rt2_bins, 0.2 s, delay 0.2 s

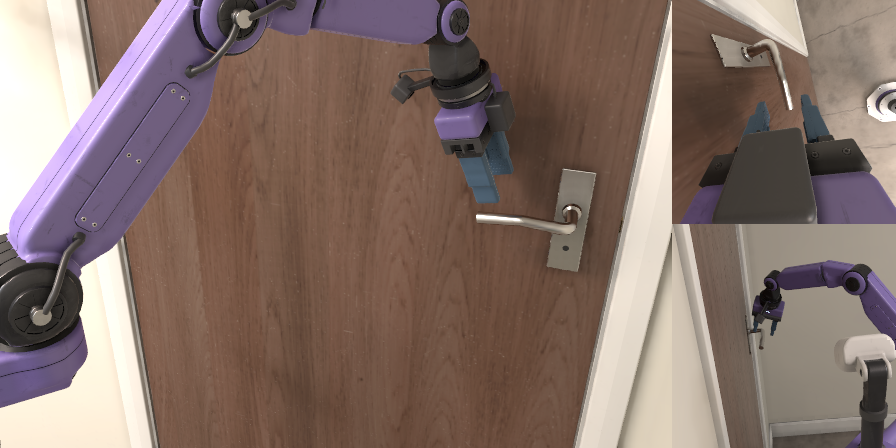R 680 74 1081, 38 -7 -92, -76 -59 -27, 47. Camera 153 -578 1467, 38 79 -48, 90 -43 0

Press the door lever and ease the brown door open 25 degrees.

0 135 126 113 123 126 139 127
